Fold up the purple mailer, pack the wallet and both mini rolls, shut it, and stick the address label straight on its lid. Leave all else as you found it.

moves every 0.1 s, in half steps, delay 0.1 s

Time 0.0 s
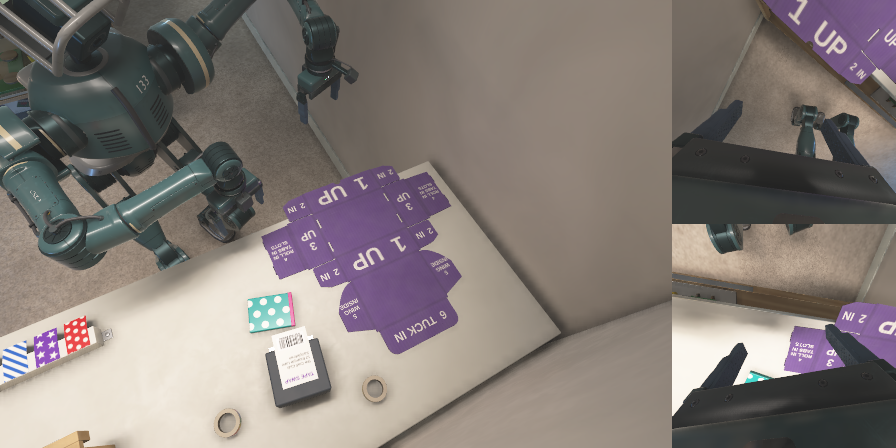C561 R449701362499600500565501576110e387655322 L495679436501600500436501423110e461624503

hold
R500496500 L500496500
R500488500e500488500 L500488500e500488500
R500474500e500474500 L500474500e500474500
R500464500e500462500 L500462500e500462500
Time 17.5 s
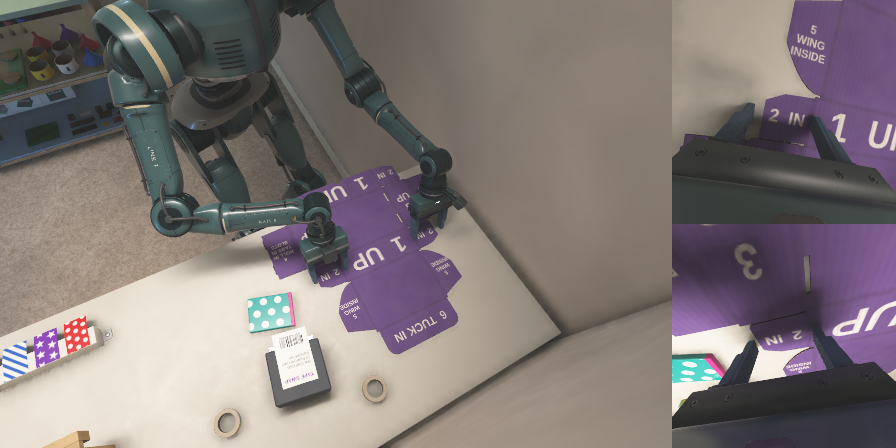C561 R504726335517592465590500544076e421673348 L573726370511592463411493456079e524674451

L471500484
L482494488
L482484488499500507500
L481472487496502511500
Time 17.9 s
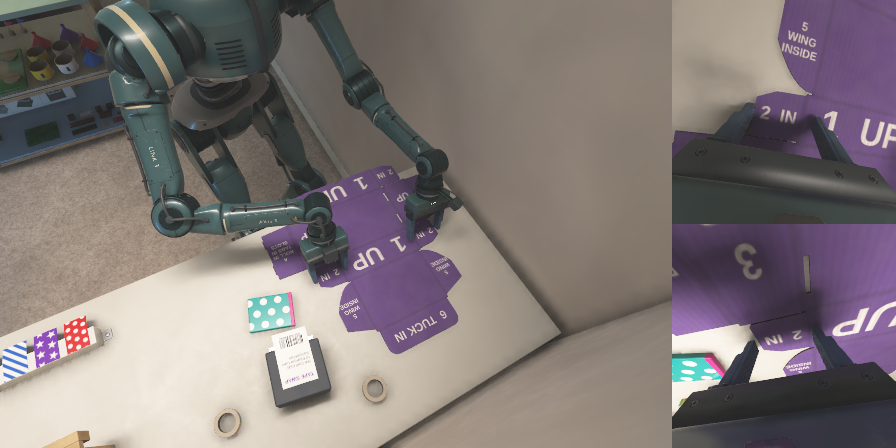C561 R505726335516592465590501544076e422673348 L570725369511592463411492455081e523675451

L477462484493502514500
L469458481491502515507
L469460481492502517500
L498482495492502517500
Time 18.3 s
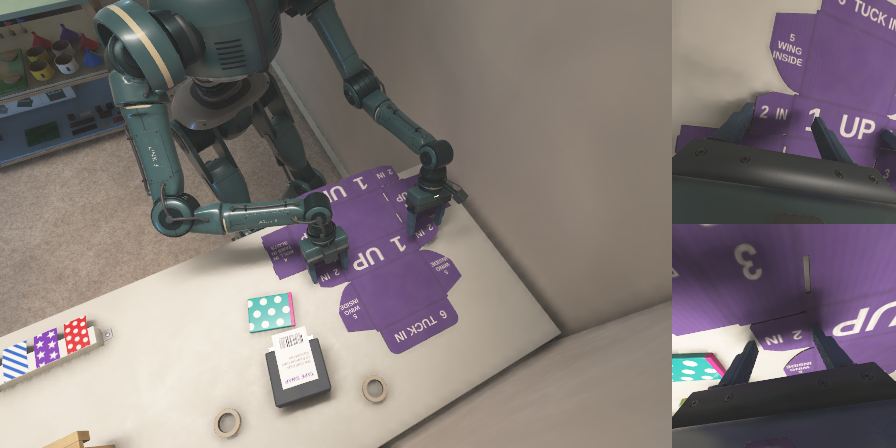C561 R504726335516592465590501544076e422673348 L568716368506592460411486456081e523675451

L531506510494502516500
L540542515
L526564508499500503500
L494554496499500503500
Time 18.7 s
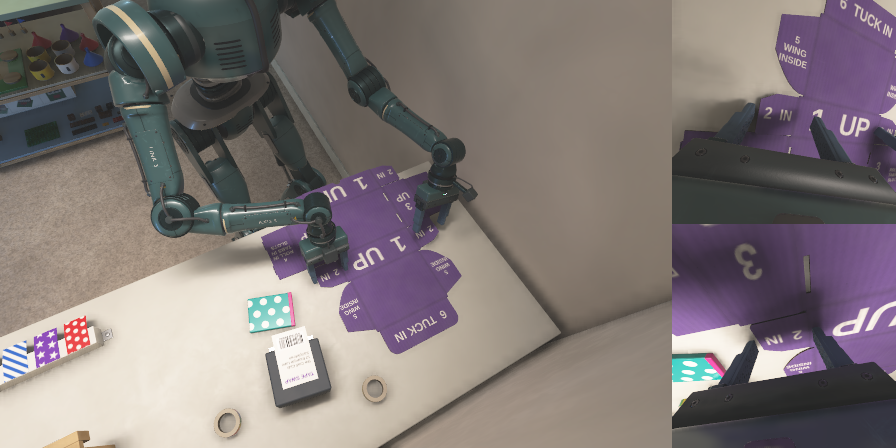C561 R504726335516592465590501544077e421673348 L572720370498590457412478457078e526672451

L476518485498500505500
L476482487494500511500
L484460490492500517497
L480452489490500522497
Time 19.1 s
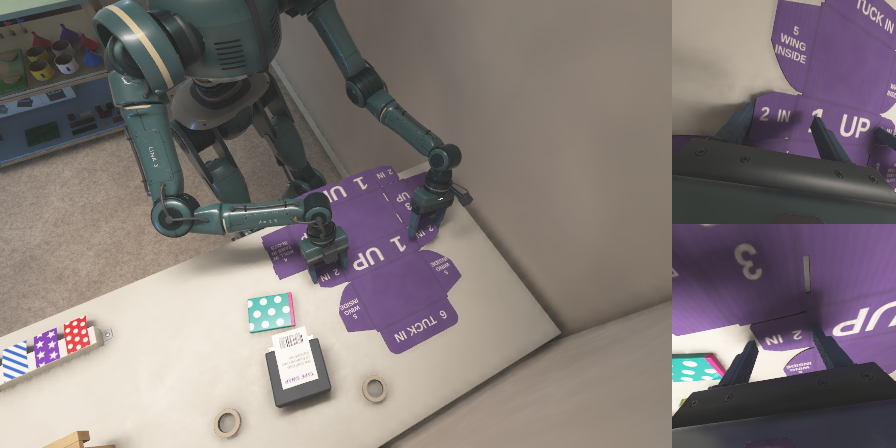C561 R504726335516592465590501544076e422673348 L569721368493589455414472458079e525673451

L476448485490500522491
L469460481491500519500
L463472477493500514486
L459488477493500514500
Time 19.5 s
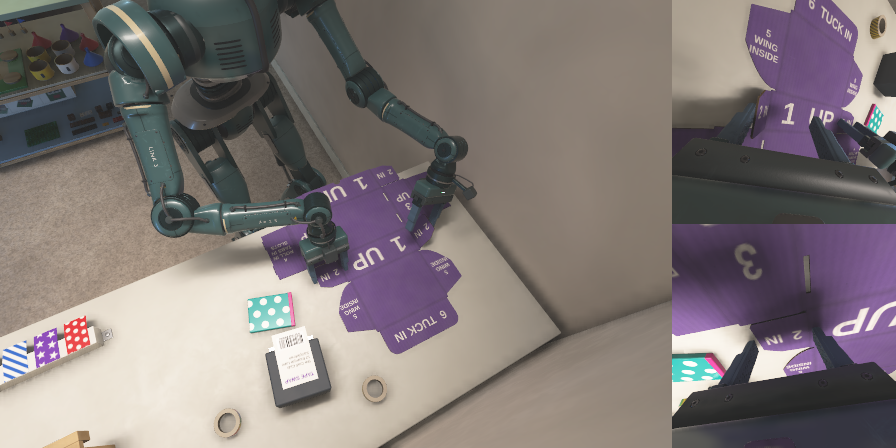C561 R504726335516592465590501544077e422673348 L563711365481584449419457460075e525672450

L460502479493500514476
L462516480494500511500
L462528480496502511483
L470540483
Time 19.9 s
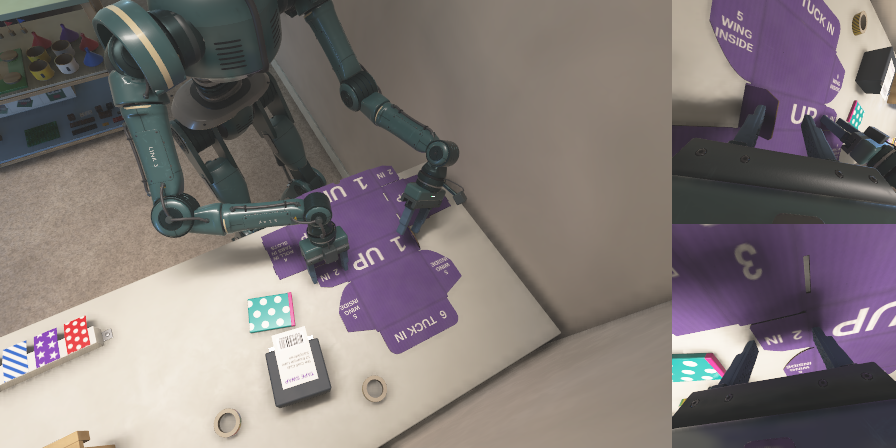C561 R504726335516592465590501544077e422673348 L554712361474579445423448462048e521674448

L474550485498500505500
L482552490
L490548493
L498530496
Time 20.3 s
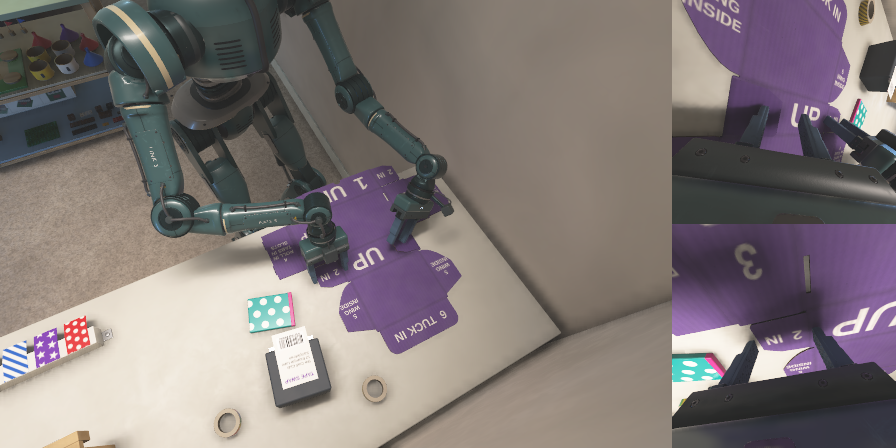C561 R504726335516592465590501544077e422673348 L549721358471578444425445463042e518676447

hold
hold
R496510502e507494497 L499520498
R496496500502500505500 L499522498
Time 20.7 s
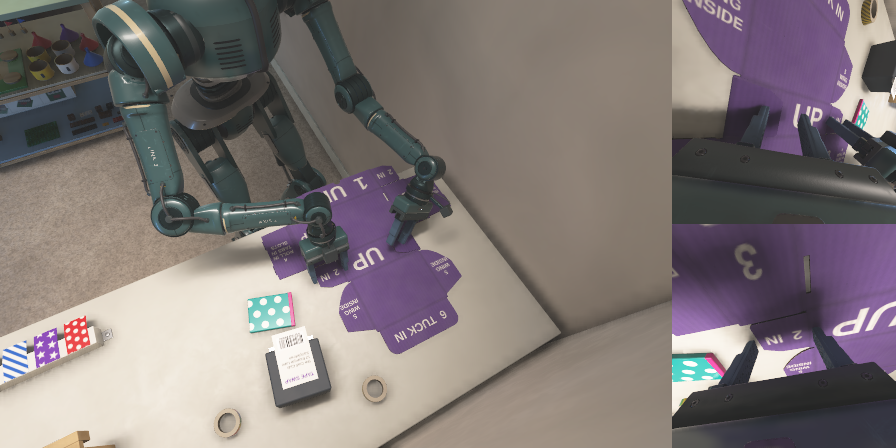C561 R504726335516592465590501544077e422673348 L549722358472578444424446463041e518676447

R495490498507500492500
R494488492511500480500
R497504493508498483500
R504518500
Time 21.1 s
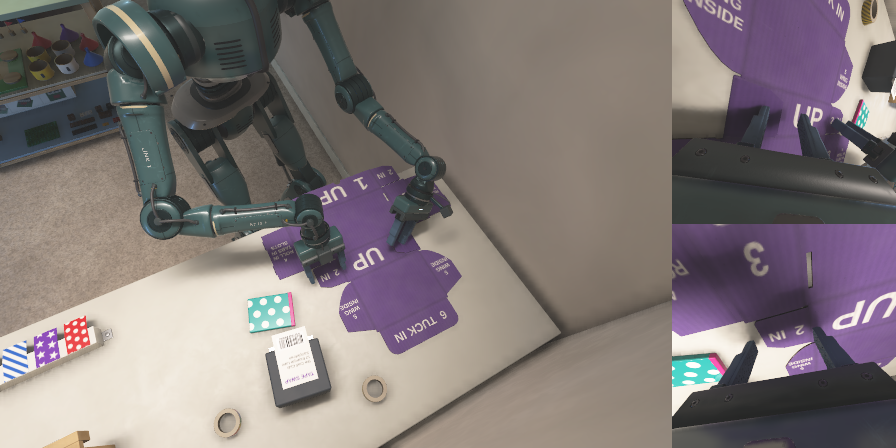C561 R503724335524592470589492544078e417672346 L549722358472578444425446463041e518676447

R511516504
R516506506
R524506509
R525504513
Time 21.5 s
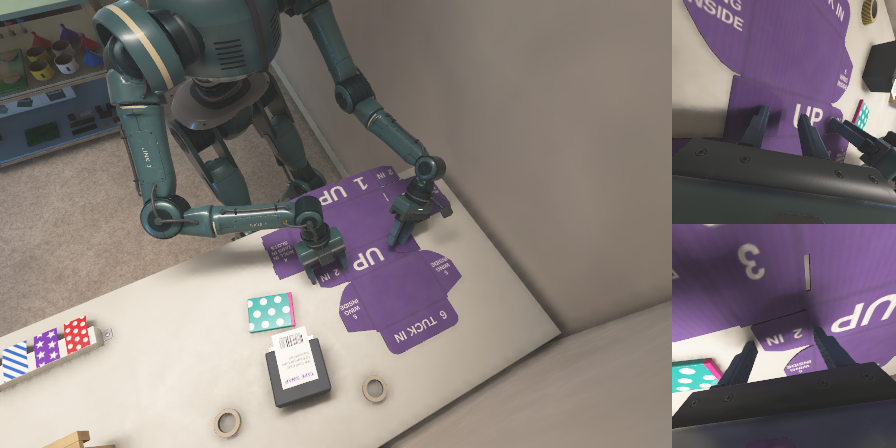C561 R505726335524592470589491544079e417673346 L549722358472578444424446463041e518676447

R519496509
R517486508504500494500
R517470508505500491500 L495522498
R520460511506498489500
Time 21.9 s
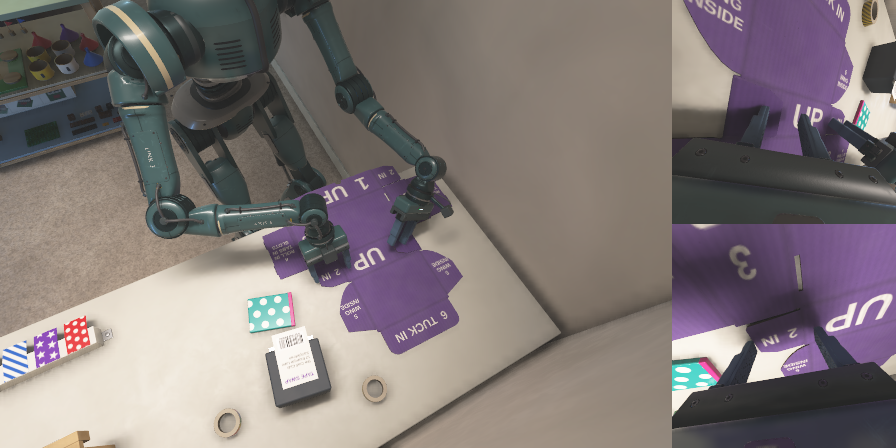C561 R506724336524592470590491543080e419673347 L550722358472578444424446463041e518676447

R529456516507498486500
R529458516509498485500
R501474502510498484507
R469502485509498485500e436494485
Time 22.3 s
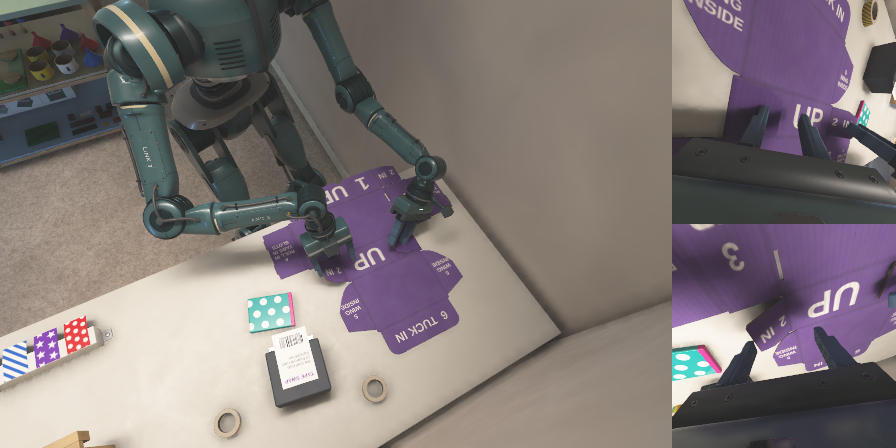C561 R509714337530591473589484544079e419671346 L550722358473578444424446463041e518675447

R462542478
R478566486
R508554503501500497500
R527518512504500494500
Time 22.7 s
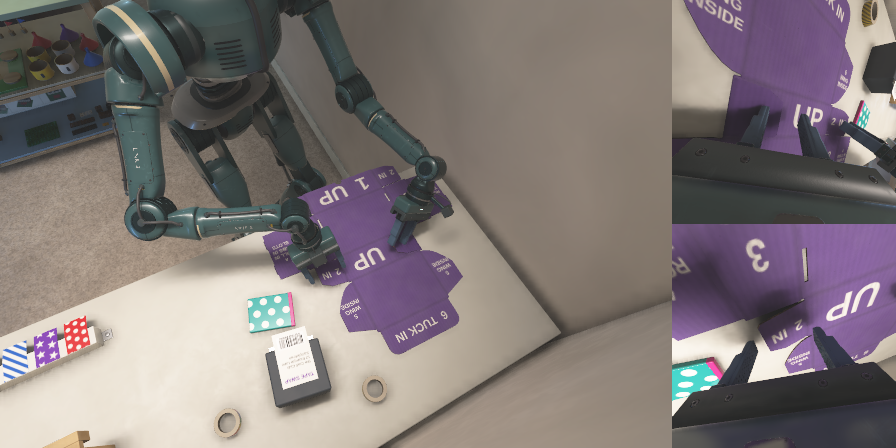C561 R503723335535590476587478544078e410672345 L550722358472578444424446463041e518675447

R527482512506500489500
R520462506510500482497
R520450506512500477497
R527448512512500477492
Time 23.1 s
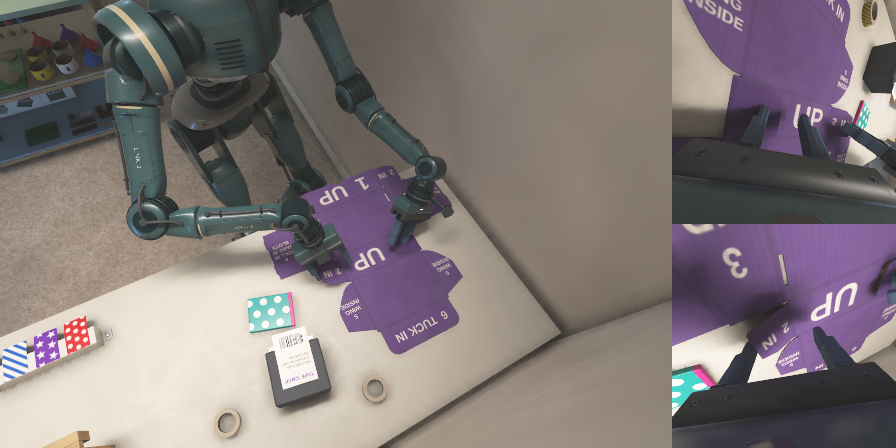C561 R507719337543588480585468542076e410673346 L550722358473578444424446463041e518675447

R536458517510500482500
R541472519507500486486
R546488519507500486500
R544502520507500486489e521508508
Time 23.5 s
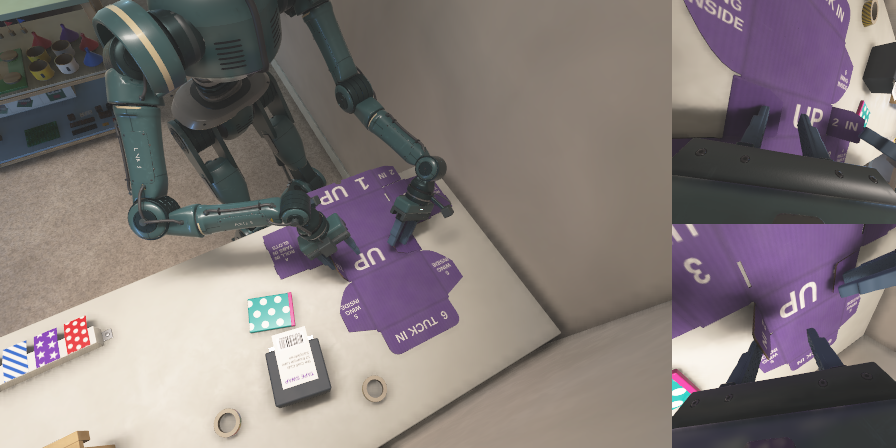C561 R515710341554583485580455540062e411673346 L550722358473578444424446463041e518675447

R540516517506500489500
R538526516505500491490
R533540514504500494500
R528548514502500495500
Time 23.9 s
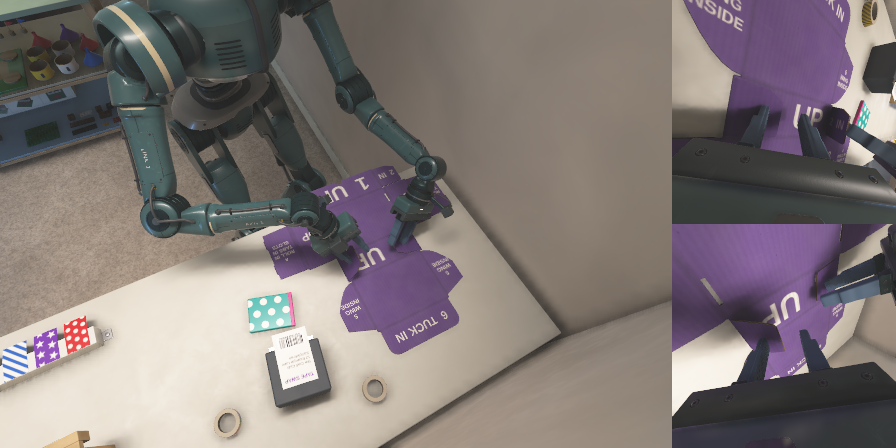C561 R523714345561579488576447538043e415676349 L550722358473578444424446463041e518676447

R519552509
R511546504
R505530502
hold
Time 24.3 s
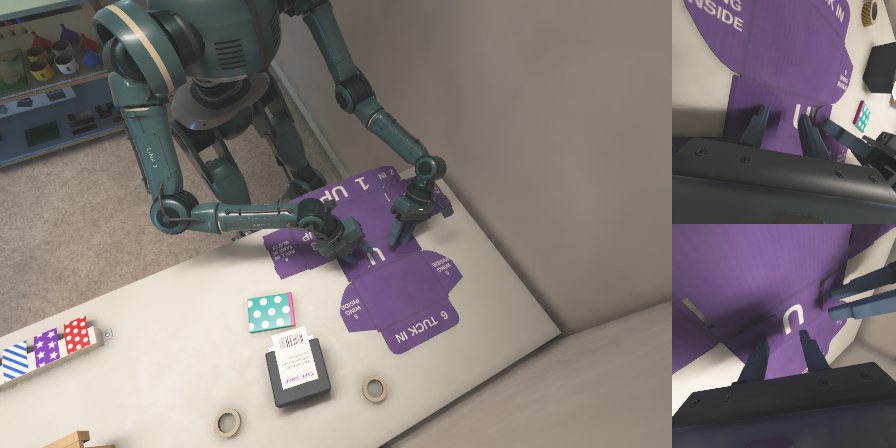C561 R526721346562577488575446538042e418679353 L550722358473578443424447463042e518676447

hold
R496472495502498504500 L501472502503502503503
R484426494501498506511 L509424511504502500512
R462400498495500513500 L525398531508500488500
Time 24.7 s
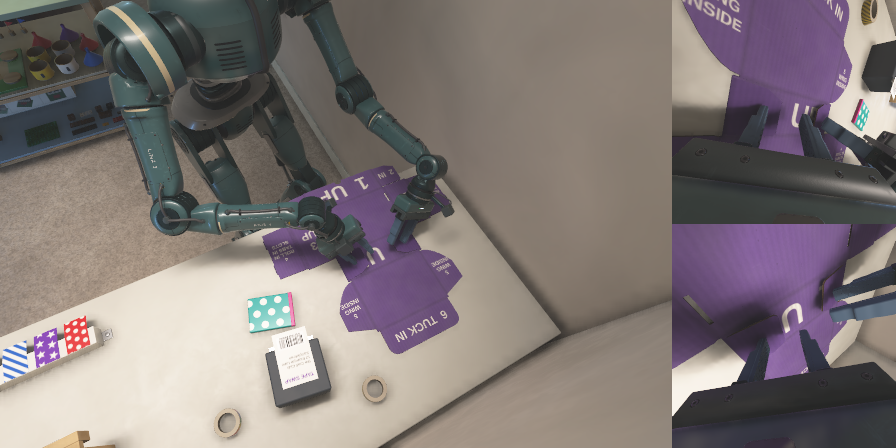C561 R526718346560579488576447538043e418678352 L550718358472579445424447463048e518676447

R437414515494498525517e493462464 L527412560514502478509
R416454538493496534500e488470473 L523454590522504475500
R402488559496496539507e485486485 L518490617526504475507
R399512578496496539500e489502500 L505514629528504479500
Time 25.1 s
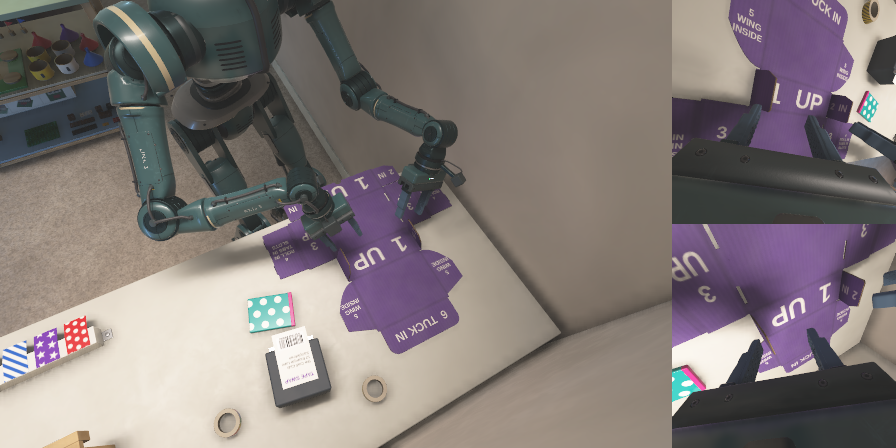C561 R512703351545588486584464541066e416672345 L555703373484588455417464458066e521677453

R403522583495496537505e495512509 L496522629524504480505
R410534588494498536500e504520518 L489532628519504485500
R418540590493500534504 L482540622517502488504
R427550586493500529500 L481550614515502489500
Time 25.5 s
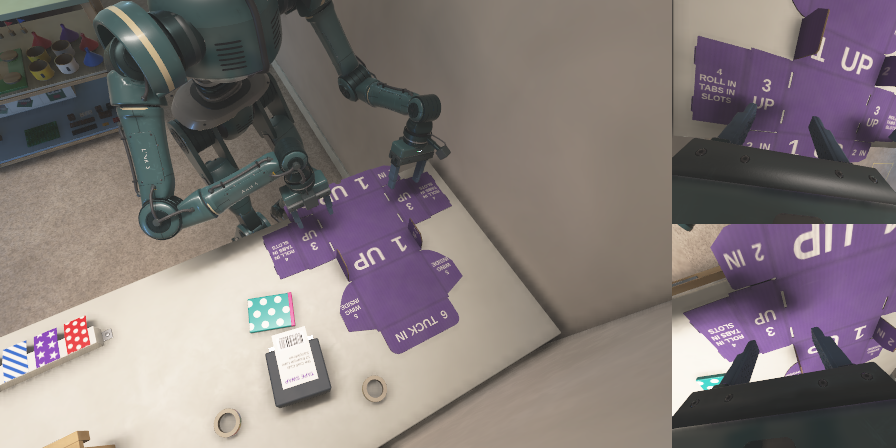C561 R492709369521596483589488544078e415674347 L554708400495595470412482456077e520686471

R434560578494498527500 L481560603514502492500
R460564548497500517500 L487564565509502496500
R484560518499500507500 L495562524504500498500
R496554502 L500554504
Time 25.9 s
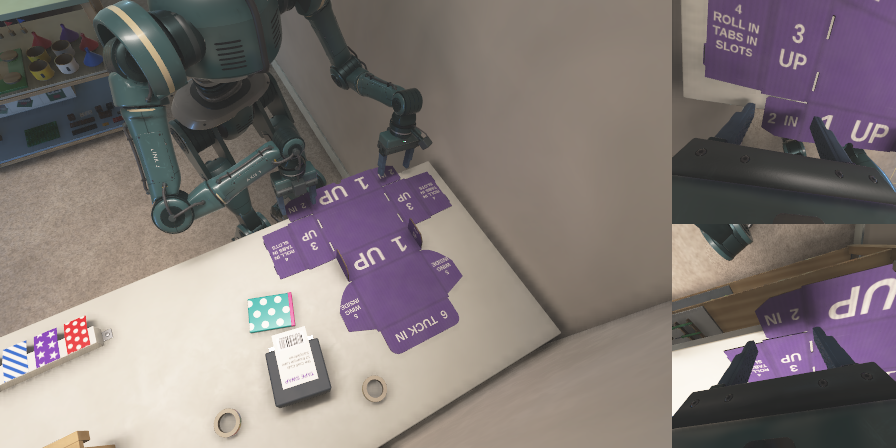C561 R481721382507598479590503544078e416681354 L551720417500597477411490456078e514692490

R499542498 L500542500
R500524500 L500524500
R500514500501500502500
hold
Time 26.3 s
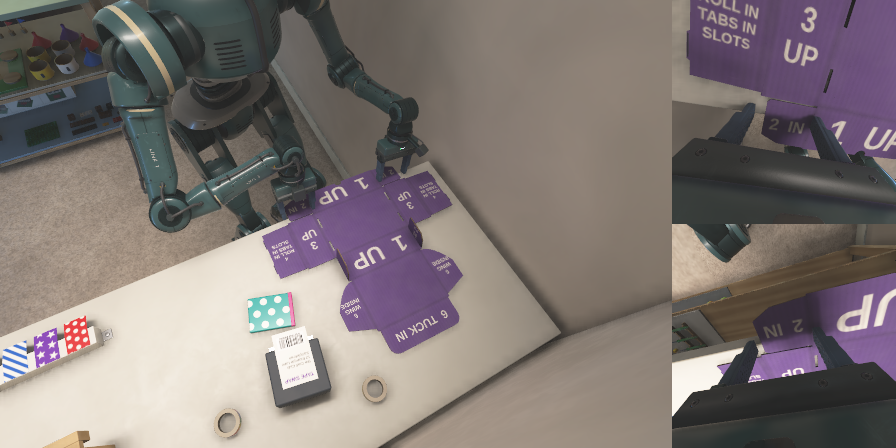C561 R481727382508598480590502544077e413682356 L551726417501597477411491456078e512692492

hold
hold
hold
R500514500 L484504498501496502500
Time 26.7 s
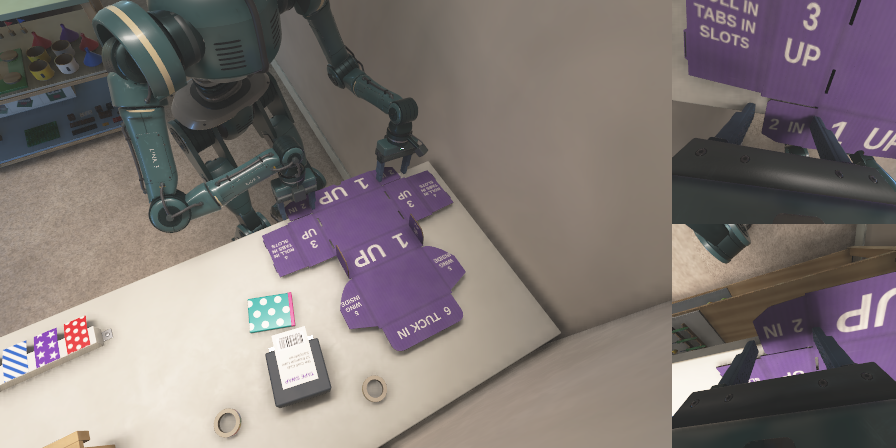C561 R481727382508598480590502544077e413682356 L551726417502597477411491456077e512693492

L469502499501494502500
L466500493499496503500
L478498490499498503500
R500516500 L482492488
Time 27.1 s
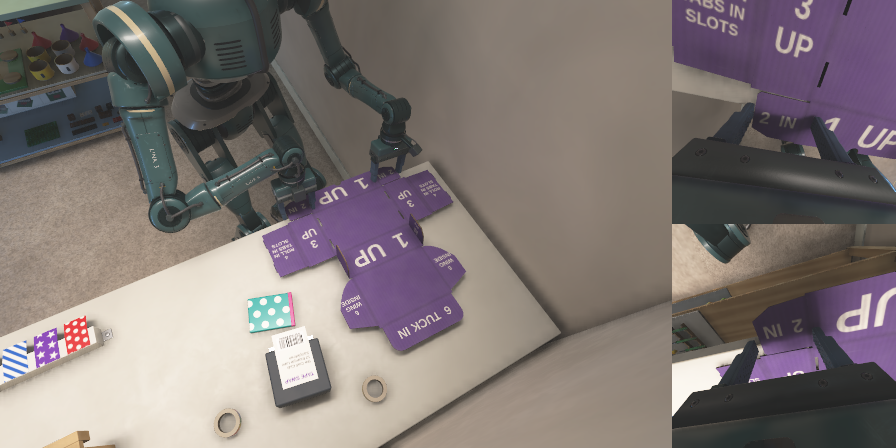C561 R481727382508598480590502544076e413682356 L546727417503597478412492453080e509694492

L482482488498502505500
L481470487495502509500
L477462484492502512500
L471458480489502516506
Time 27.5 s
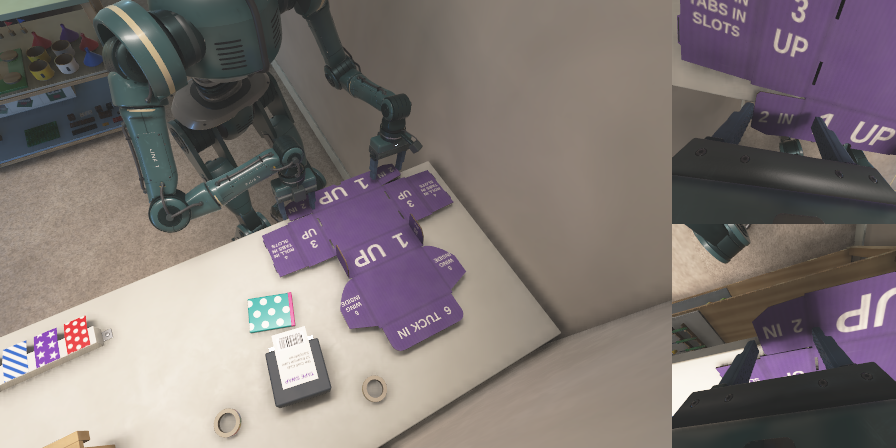C561 R481727382508598480590502544076e413682356 L545722417502598478413491452082e510693491

L475460483490502518500
L513474505495500513500
L545498522495500509500
L546538523498500505500
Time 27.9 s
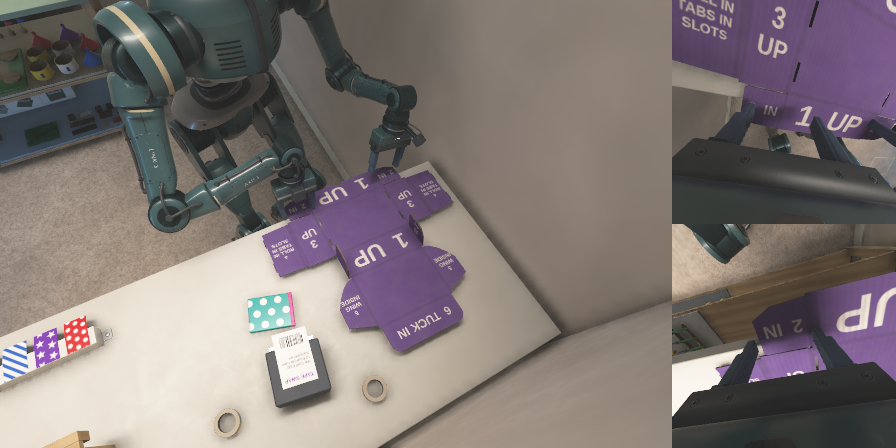C561 R481727382508598481590501544076e413682356 L544715416492596472414479454078e510693488

L525564513499500503500
L494552496499500503500
L476518485497500503500
L476482485493500510500e487504486
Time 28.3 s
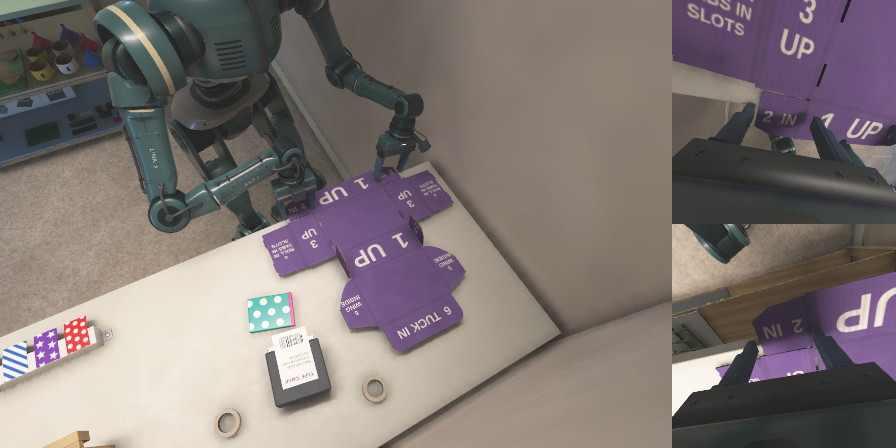C561 R481727382508598480590501544076e413682356 L547725418490595471414476454079e510693492

L479458487491502519496
L476446486488502523500e510496489
L476448486487500521494e522492499
L468460483491500519500e518494505
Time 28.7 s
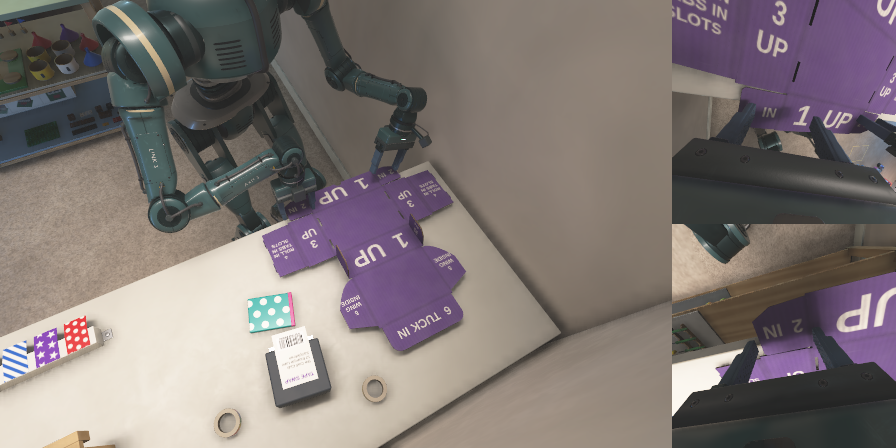C561 R481727382508598481590501544076e413682356 L543716415478591465418464456072e510693489

L462470480494500516491e514494507
L462486478493500514500e509496509
L462500478492500512489e502500510
L462514480494500511500e490504507
